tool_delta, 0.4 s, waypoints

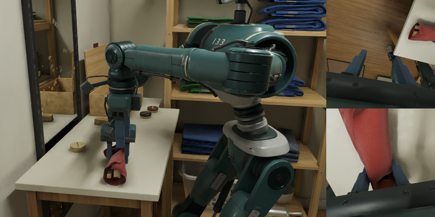R -139 504 1027, -3 100 1, -100 -3 -2, 42. L -94 325 787, 0 100 1, 8 -1 100, 60. Base. Camera 542, 1 30 95, 100 -2 0

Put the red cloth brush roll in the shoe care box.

R503491487502500497491 L499500499500500500500
